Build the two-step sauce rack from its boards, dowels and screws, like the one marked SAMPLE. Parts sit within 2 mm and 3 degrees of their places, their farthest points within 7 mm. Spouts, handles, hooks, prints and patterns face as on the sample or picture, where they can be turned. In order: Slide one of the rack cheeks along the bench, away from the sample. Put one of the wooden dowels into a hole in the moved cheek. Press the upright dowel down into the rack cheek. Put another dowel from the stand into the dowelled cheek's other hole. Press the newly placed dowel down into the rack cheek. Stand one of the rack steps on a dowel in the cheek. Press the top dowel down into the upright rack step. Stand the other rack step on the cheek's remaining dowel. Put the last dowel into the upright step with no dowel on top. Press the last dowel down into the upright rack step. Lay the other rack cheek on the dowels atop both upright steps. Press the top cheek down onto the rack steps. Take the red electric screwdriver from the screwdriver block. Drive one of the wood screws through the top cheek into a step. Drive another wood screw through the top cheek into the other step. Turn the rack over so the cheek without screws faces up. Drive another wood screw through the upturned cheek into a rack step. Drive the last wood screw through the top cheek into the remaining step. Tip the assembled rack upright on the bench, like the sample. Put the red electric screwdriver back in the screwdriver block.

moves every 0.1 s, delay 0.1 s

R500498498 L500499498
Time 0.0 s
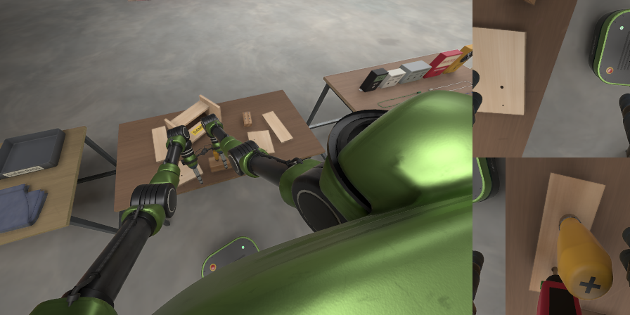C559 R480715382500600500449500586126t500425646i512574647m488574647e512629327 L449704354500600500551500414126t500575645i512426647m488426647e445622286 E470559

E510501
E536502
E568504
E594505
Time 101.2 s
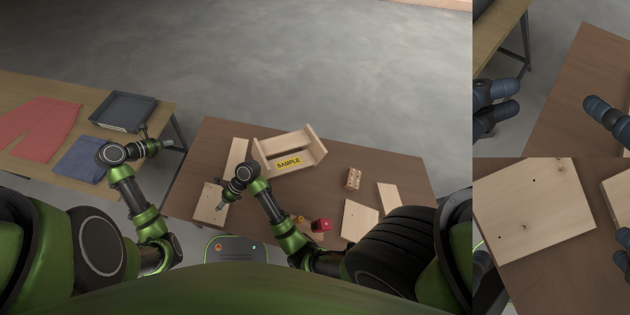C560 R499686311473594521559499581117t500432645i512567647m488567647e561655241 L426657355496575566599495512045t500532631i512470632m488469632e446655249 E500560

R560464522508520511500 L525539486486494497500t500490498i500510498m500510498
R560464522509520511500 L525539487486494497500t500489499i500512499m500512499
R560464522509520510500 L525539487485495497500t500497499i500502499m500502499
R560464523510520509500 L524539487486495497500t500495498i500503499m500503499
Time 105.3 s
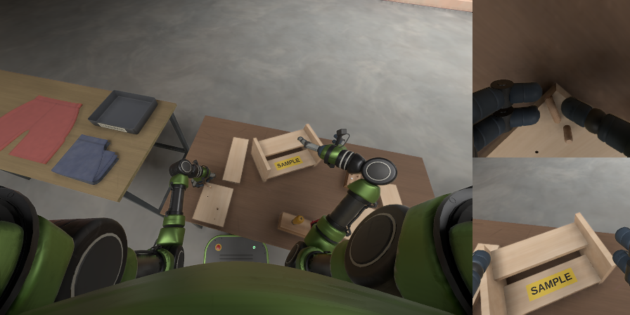C560 R583634347500552585600500500117t500432646i512567647m488567647e557655243 L460722336500600500592501538016t500517629i512484630m488484630e448655244 E500560

L500503499
L500501499
hold
hold
Lt500495500i500505500m500505500
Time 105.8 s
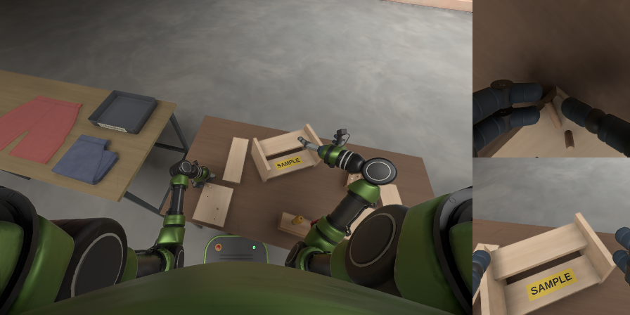C560 R583634347500552585600500500117t500432646i512567647m488567647e557655243 L460722336500600500592500538016t500517629i512484630m488484630e448655244 E500560

hold
Lt500495500i500505500m500505500
Lt500495500i500505500m500505500
Lt500495500i500505500m500505500
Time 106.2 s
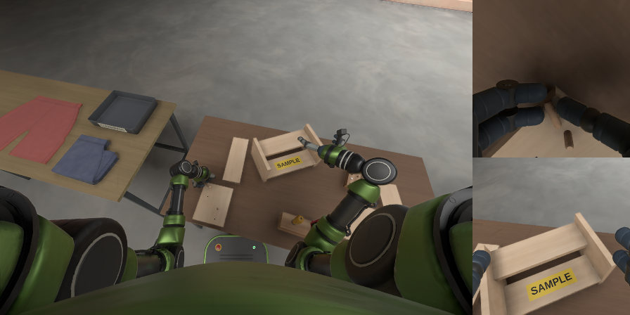C560 R583634347500552585600500500117t500432646i512567647m488567647e557655243 L460722336500600500592500538005t500511629i512490631m488489631e448655244 E500560

Lt500495500i500505500m500505500
Lt500496500i500505500m500505500
Lt500500499i500500499m500501499
Lt500499498i500500499m500502497
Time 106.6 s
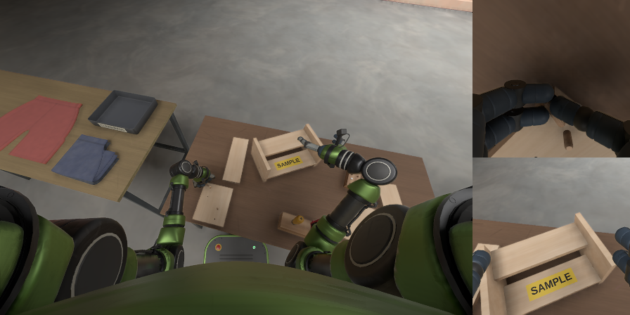C560 R583634347500552585600500500117t500432646i512567647m488567647e557655243 L460722336500600500592500538000t500507629i512495631m488492632e448655244 E500560

hold
Lt500497499i500502499m500504498
L500498499
L500496499
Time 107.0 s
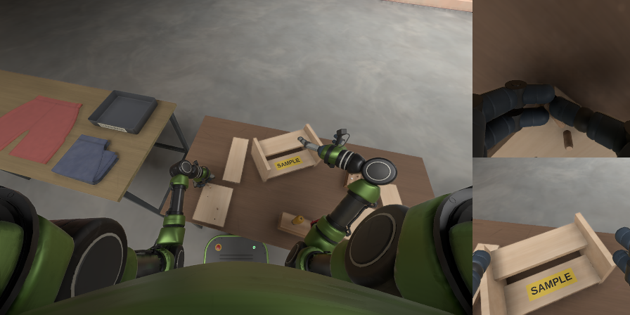C560 R583634347500552585600500500117t500432646i512567647m488567647e557655243 L460722336500600500592500538000t500507628i512495629m488492631e448655244 E500560

L500493499
L500491499
L500489499m500505497
L500488499
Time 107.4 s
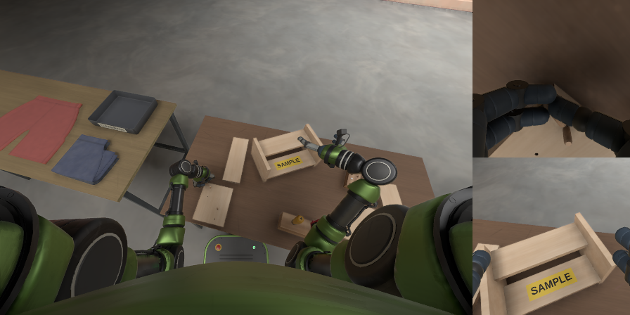C560 R583634347500552585600500500117t500432646i512567647m488567647e557655243 L460720336500600500592500538000t500506628i512495629m488492631e448655244 E500560

L500487499
L500487499
L499488499
L499490500
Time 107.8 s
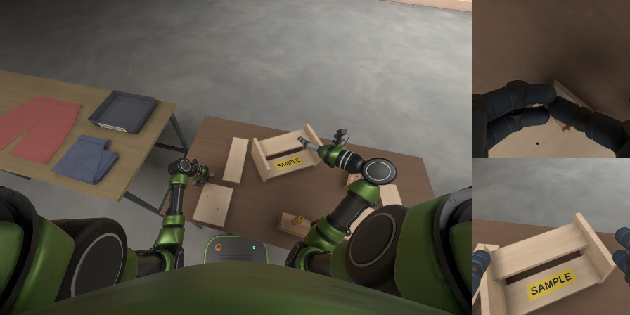C560 R583634347500552585600500500117t500432646i512567647m488567647e557655243 L460717336500600500592500538000t500506628i512495629m488492631e448655243 E500560

L499493499
L500496499
hold
hold
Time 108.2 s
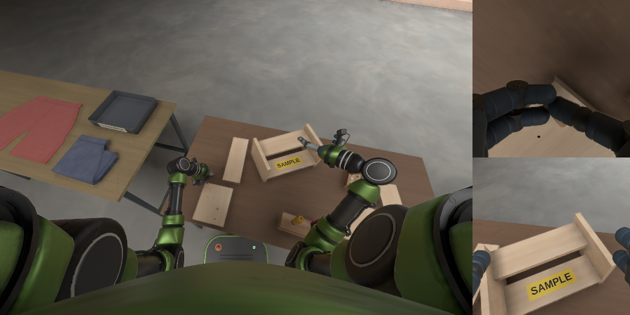C560 R583634347500552585600500500117t500432646i512567647m488567647e557655243 L460715336500600500592500538000t500506628i512495629m488492631e448655243 E500560

hold
R496502501498500500500 L498494501502501500500
R491506504496500500500 L496487504505502501500t500499500m500505496
R481514509491501500500 L492475509509504501500
R471521513487501499500 L488463514513506501500
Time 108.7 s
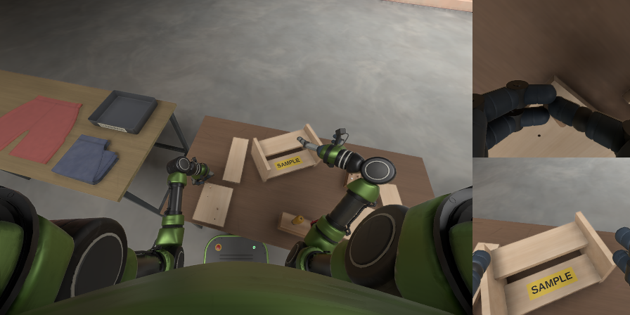C560 R581636347500554584600500500117t500432646i512567647m488567647e557655244 L460712337499600503593500537000t500506629i512495629m488492631e448655243 E500560

R460527515483502499500 L484450519518509501500
R450531516481502499500 L481442522521511502500
R443532515481503500500 L479437524523512502500
R439532512481503500500 L478434525523512503500
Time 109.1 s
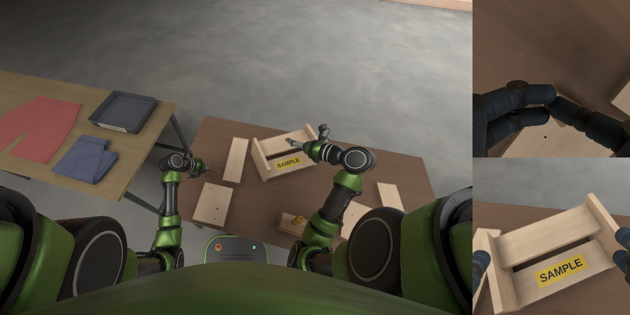C560 R569645352503569573600499498117t500432646i512567647m488567647e559655246 L455697344499598521596495528000t500506629i512495629m488492631e448655242 E500560

R437530509483503500500 L478433525523512503500
R436530507484502500500 L478433525524512503500
R435530506485502500500 L478434525524513502500
R435530505485502501500 L478434526524513502500
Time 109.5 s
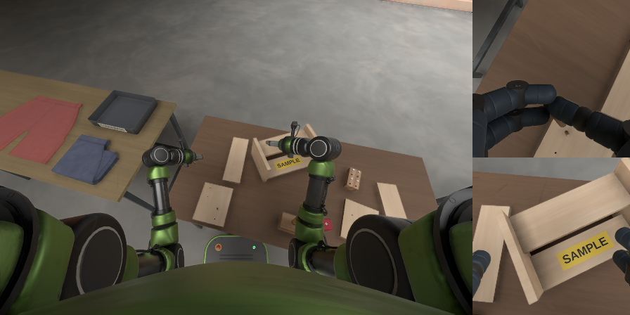C560 R550655355505581558600497494117t500432646i512567647m488567647e559655250 L448677352501589545599492513000t500506629i512495629m488492631e448655246 E500560

R435531505485503501500 L478434526524513502500
R436532506485503502500 L478434526524512503500
R438535506485503502500 L478435526524512503500
R441538507485503503500 L478435526524512503500
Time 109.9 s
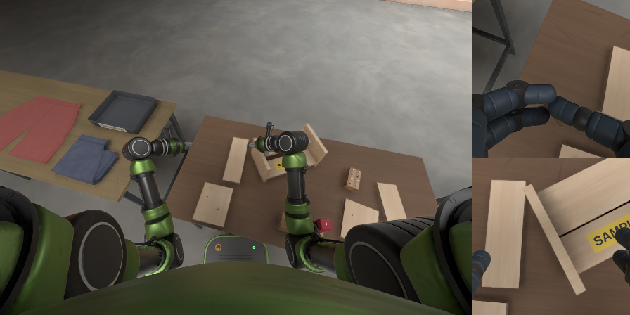C560 R527667357506591542600497491117t500432646i512567647m488567647e556655257 L441653362507573568600494496000t500506629i512495629m488492631e445655254 E500560

R445542509484503503500 L480439524522512502500
R449545512483504503500 L482445521520510502500
R456550516482504504500 L486458516515508501500
R463554519481504504500 L490470511511505501500
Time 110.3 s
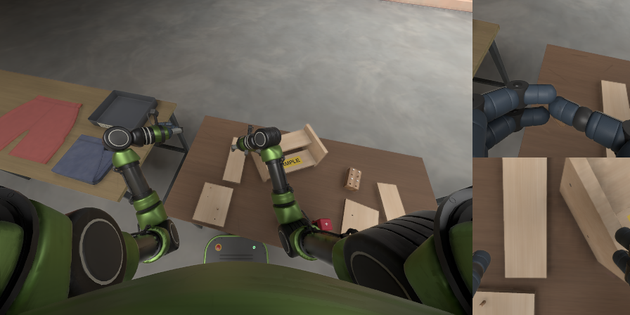C560 R511681361505597524599498487117t500432646i512567647m488567647e552653267 L435636370515556581599498483000t500506629i512495629m488492631e440653263 E500560

R473558523481504505500 L495482506
R482560525481505505500
R491557525482505505500 L500496500502501500500
R497552523484504505500
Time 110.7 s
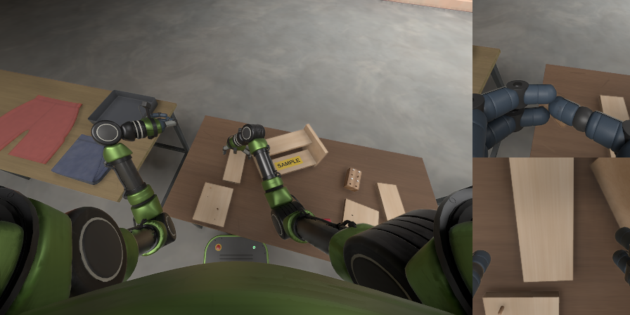C560 R503697367502600506599499484117t500432646i512567647m488567647e547647281 L434631372517552584598500481000t500506629i512495629m488492631e438653266 E500560

R501540518488503504500
R502528512492502503500
R502516507
hold
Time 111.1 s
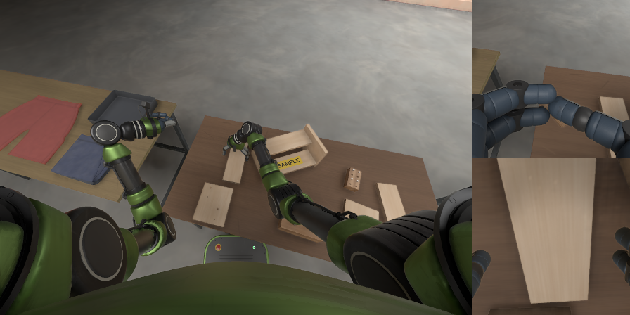C560 R503710372498600492598500480117t500432646i512567647m488567647e545642291 L433631372517552584598500480000t500506629i512495629m488492631e438653265 E500560

hold
R501500499
hold
hold
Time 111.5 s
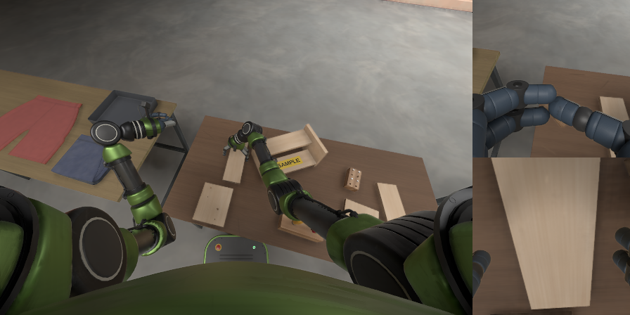C560 R503711373498600492598501480117t500432646i512567647m488567647e545642292 L433631372517552584598500480000t500506629i512495629m488492631e438653265 E500560

hold
hold
R502499499 L502499499
hold
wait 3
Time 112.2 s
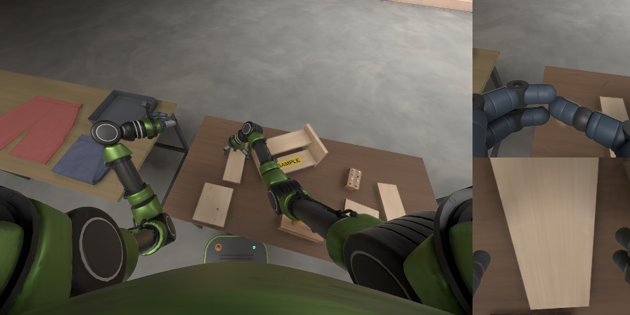C560 R503711373498600492598501480117t500432646i512567647m488567647e545642292 L434631372517552584598500480000t500506629i512495629m488492631e438653265 E500560

R501501499
R501503498
R501509498
R501514498500500499500
R500518498
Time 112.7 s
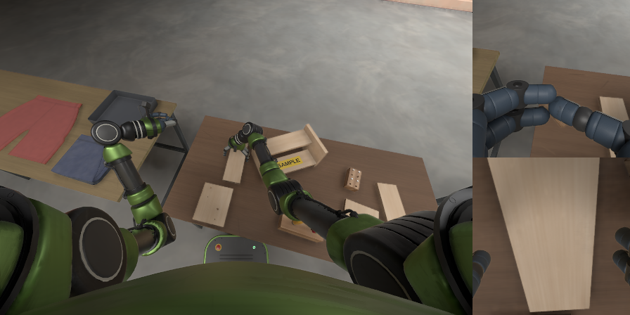C560 R504714373498600492598500480117t500432646i512567647m488567647e545641292 L434631372517552584598500480000t500506629i512495629m488492631e438653265 E500560

R500519499
R500518499
R501517499
R501513498
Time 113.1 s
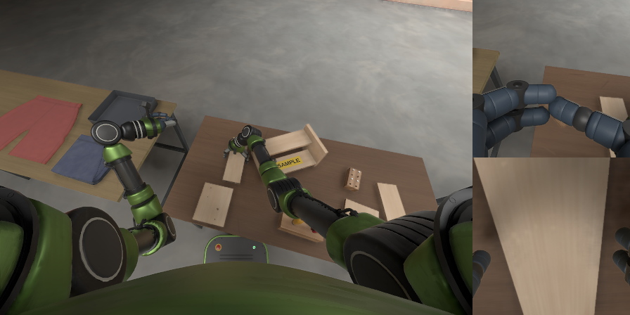C560 R503720373499600491598500480117t500432646i512567647m488567647e545640294 L434631372517552584598500480000t500506629i512495629m488492631e438653265 E500560

R501509498
hold
R501502499
hold
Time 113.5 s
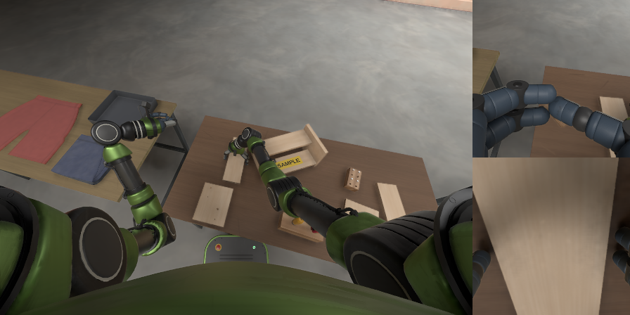C560 R503722373499600491598500480117t500432646i512567647m488567647e544640294 L434631372517552584598500480000t500506629i512495629m488492631e438653265 E500560

Rt500504500i500496500m500496500
Rt500512500i500488500m500488500
Rt500512500i500488500m500488500
Rt500511500i500488500m500488500
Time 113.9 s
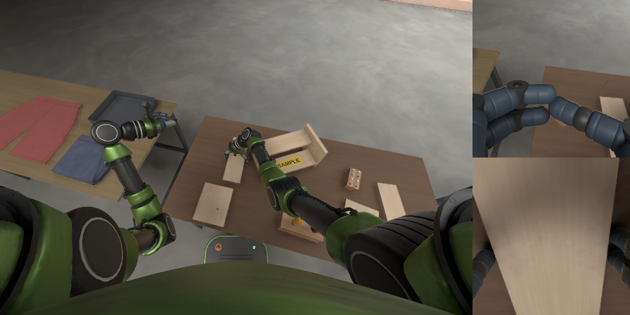C560 R503722373499600492598500480097t500442646i512557647m488557646e544640295 L434631372517552584598500480000t500506629i512495629m488492631e438653265 E500560

Rt500502500i500499500m500498500
Rt500516501i500488501m500488501
Rt500532499i500477501m500476501
Rt500540496i500469499m500469499
R500498499
R501493499t500541494i500466498m500466498
R501485499
R501475499
